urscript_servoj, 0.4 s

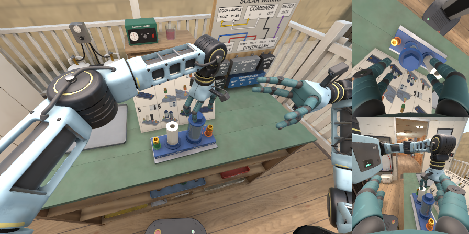R joints 16 42 18 99 -46 103 -148, 391 -264 1235, -9 99 -7, 99 9 6, 112, tips 19 -66 131, 19 66 131, -19 66 131, -19 -66 131. L joints 95 -9 -88 56 -87 93 -161, 491 -103 1100, 1 -1 -100, -69 72 -1, 76, tips 19 46 131, 19 -46 131, -19 -45 131, -19 45 131. Torso joints 789. Base. Camera 131 -5 1486, 65 -2 -76, -3 -100 0
servoj([0.2836, 0.7289, 0.3153, 1.7360, -0.8016, 1.8030, -2.5874]) # right
rq_move(0) # right
set_thumb([0.019, -0.066, 0.131]) # right
set_index([0.019, 0.066, 0.131]) # right
set_middle([-0.019, 0.066, 0.131]) # right
set_ring([-0.019, -0.066, 0.131]) # right
servoj([1.6603, -0.1594, -1.5438, 0.9814, -1.5100, 1.6192, -2.8015]) # left
rq_move(82) # left
set_thumb([0.019, 0.046, 0.131]) # left
set_index([0.019, -0.046, 0.131]) # left
set_middle([-0.019, -0.045, 0.131]) # left
set_ring([-0.019, 0.045, 0.131]) # left
set_torso([0.789])
set_base([0.000, 0.000, 0.0000])

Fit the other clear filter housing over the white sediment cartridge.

servoj([0.2848, 0.7291, 0.3144, 1.7353, -0.8021, 1.8029, -2.5873]) # right
servoj([1.7052, -0.1681, -1.5148, 0.9575, -1.4857, 1.6652, -2.8115]) # left
rq_move(84) # left
set_base([0.000, 0.000, -0.0001])
